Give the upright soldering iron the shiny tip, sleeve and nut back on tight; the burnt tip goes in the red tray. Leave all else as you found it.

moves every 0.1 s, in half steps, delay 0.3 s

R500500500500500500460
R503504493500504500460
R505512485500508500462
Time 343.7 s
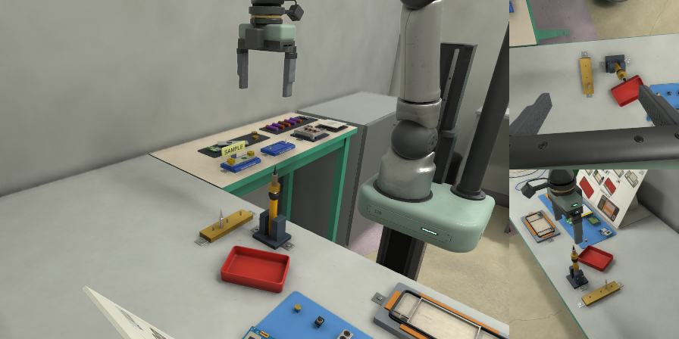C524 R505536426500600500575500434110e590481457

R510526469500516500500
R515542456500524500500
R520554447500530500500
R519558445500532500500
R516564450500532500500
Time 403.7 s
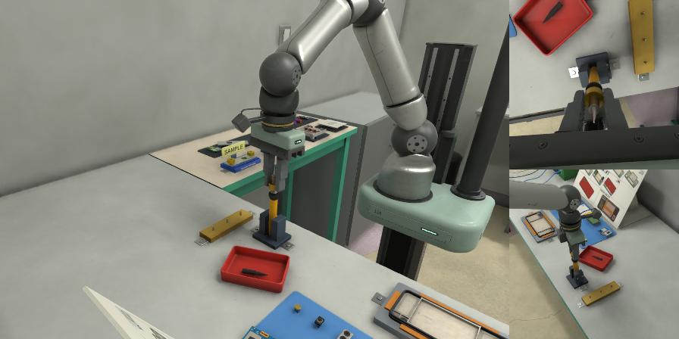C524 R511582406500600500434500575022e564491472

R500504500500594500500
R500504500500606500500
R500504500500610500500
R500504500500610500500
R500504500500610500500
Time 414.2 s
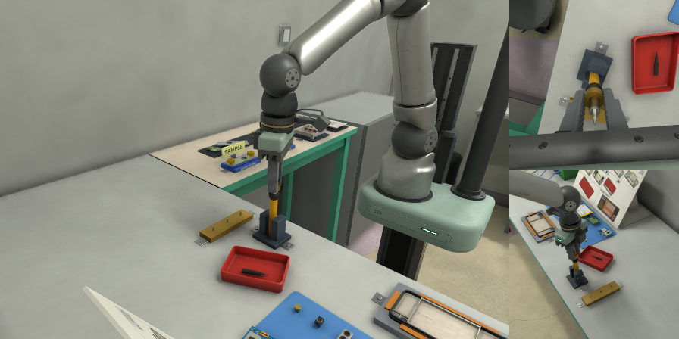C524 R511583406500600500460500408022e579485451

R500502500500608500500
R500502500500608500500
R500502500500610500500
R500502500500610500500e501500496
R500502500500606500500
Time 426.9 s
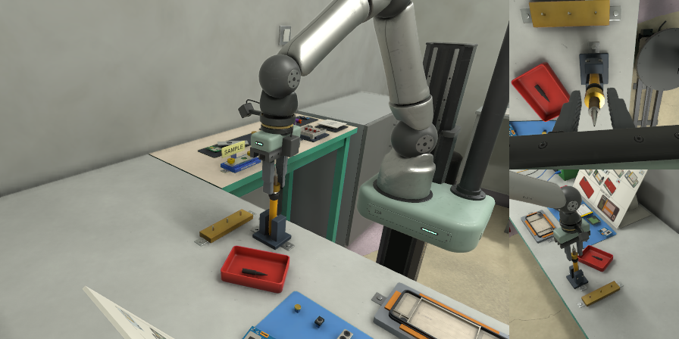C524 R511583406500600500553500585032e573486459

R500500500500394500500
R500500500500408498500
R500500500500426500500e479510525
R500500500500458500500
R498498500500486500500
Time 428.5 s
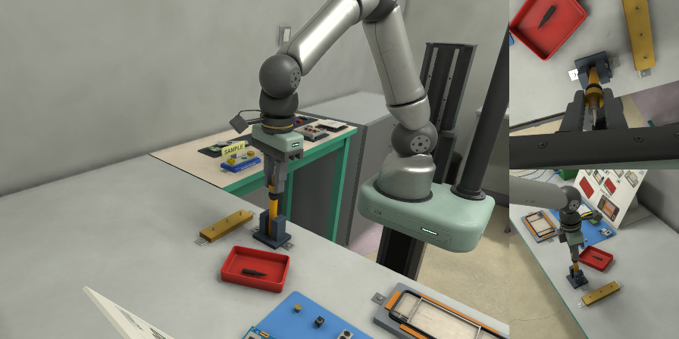C524 R511583406500600500447500585022e568488466

R500500500500608500500
R500500500500608500500
R500500500500608500500
R500500500500608500500
R500500500500608500500
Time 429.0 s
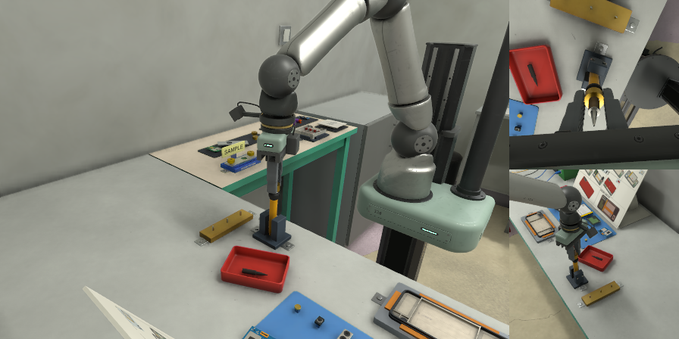C524 R511583406500600500540500591022e572487461

R500500498500608502500
R500500498500610502500
R500500498500610500500
R500500498500608500500
R500500498500608500500
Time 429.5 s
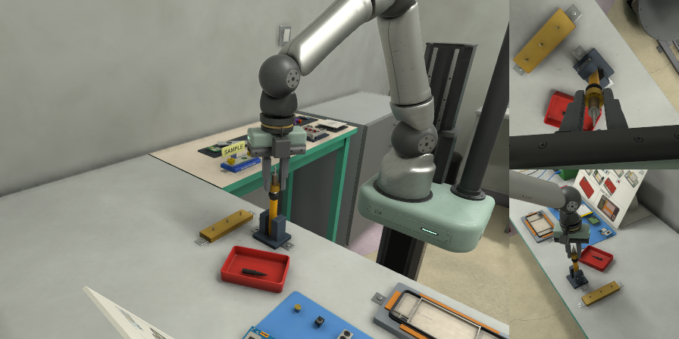C524 R511583406500600500599500511022e575486457

R500500498500608500500e503500493
R498500498500608500500
R498500498500608500500
R498500498500608500500
R498500498500610500500
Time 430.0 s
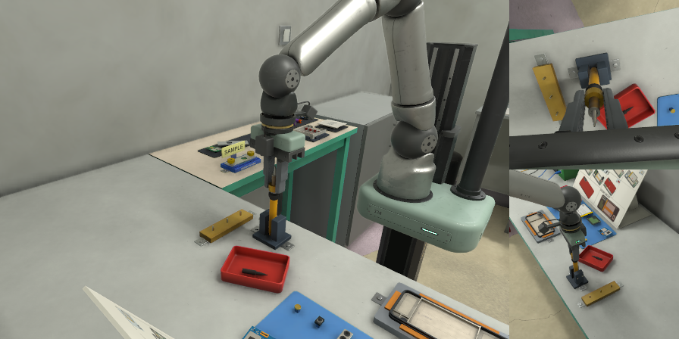C524 R511583406500600500560500420022e577485454

R498500500500610500500
R498500500502608500500
R498500500502608500500
R498500500502610500500
R498502500502610500500
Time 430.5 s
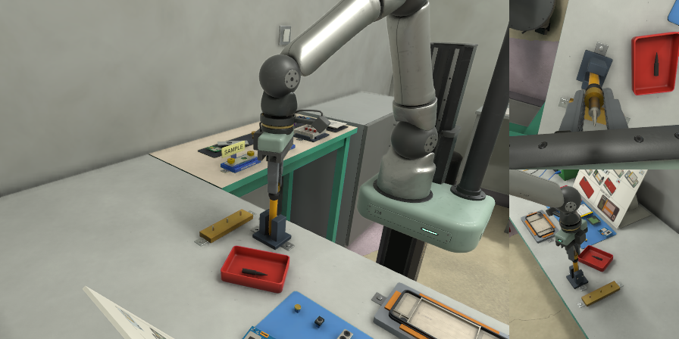C524 R511584406500600500451500413022e579485451

R498502500502608500500
R498502500502608500500
R500502500502608500500
R500502500502606500500e503500493
R500502500500602500500
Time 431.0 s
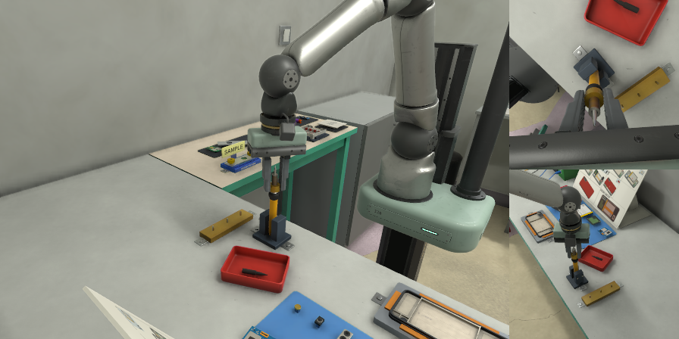C524 R511584406500600499400500498022e581485447

R500502502500586500500
R500502500500566500500
R500502500500550500500
R500502500500538500500e512504477
R500502500500524500500
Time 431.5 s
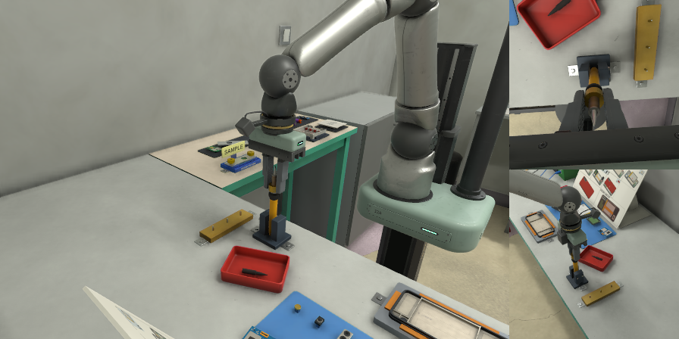C524 R511584406500600500432500573022e582485446

hold
hold
R500500500500504500518
hold
R500500500500502500500
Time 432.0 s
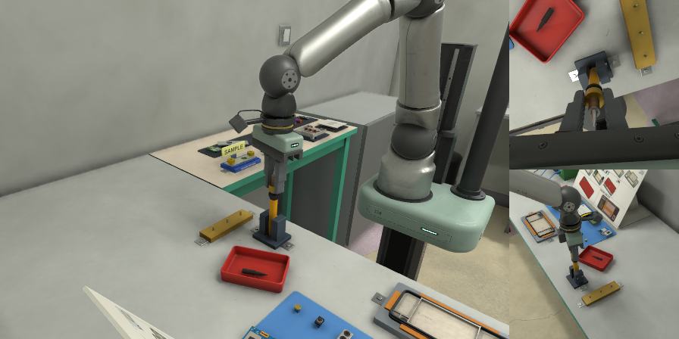C524 R511584406500600500445500583022e584486443

hold
R500498500
R500480500
R500456500e515494503
R500430500e524492505
R504412501500500500539e527490511
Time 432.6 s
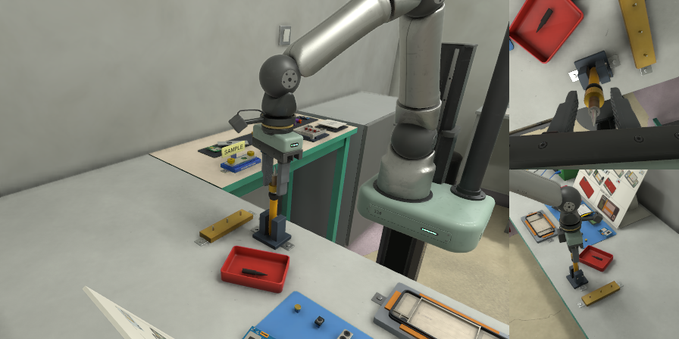C524 R511583406500600500446500584040e584486443

R515408511e535486519
R526418517e539486522
R528442519e535490521
R524466515e526492515
R512484510
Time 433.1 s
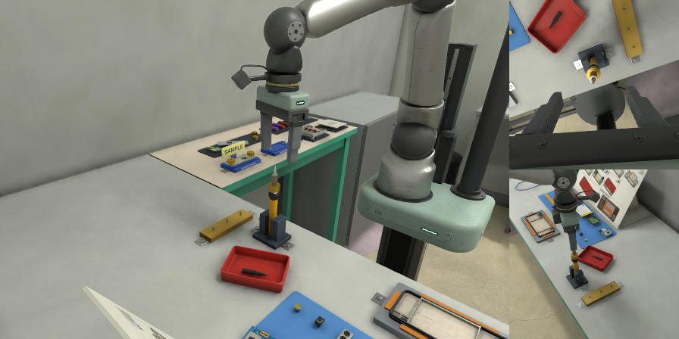C524 R514560408499600500446500584079e594482447

hold
hold
hold
hold
hold
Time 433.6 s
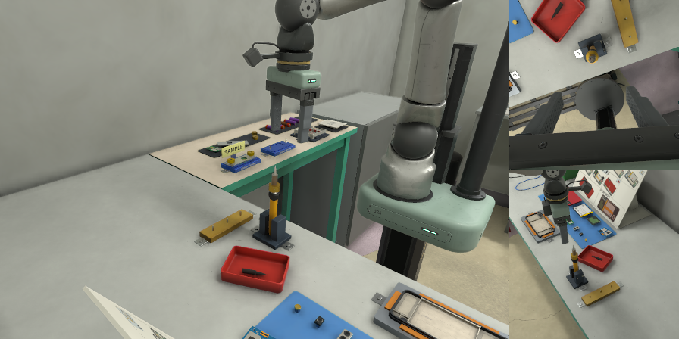C524 R517555411500600500446500584079e598481450

hold
hold
hold
hold
hold
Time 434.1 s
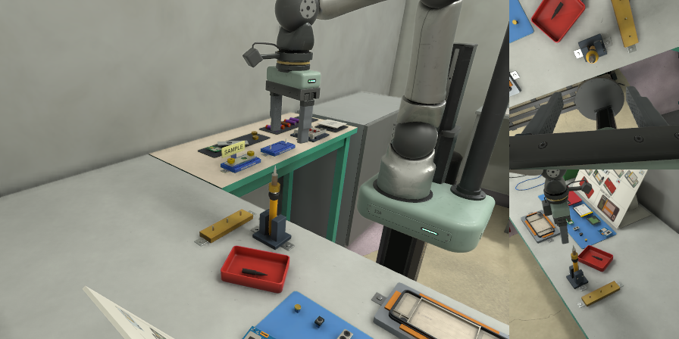C524 R517555411500600500446500584079e597481450

hold
hold
hold
hold
hold
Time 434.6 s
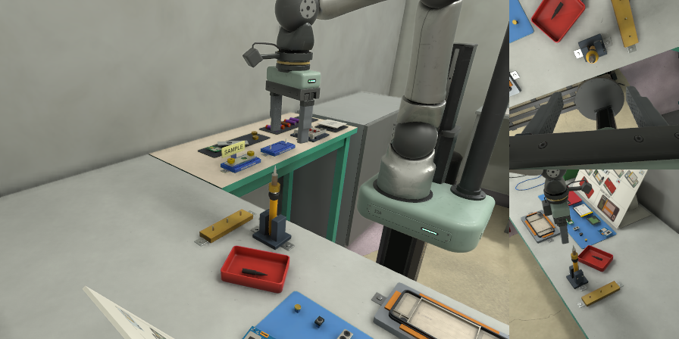C524 R517555411500600500446500584079e597481450

done
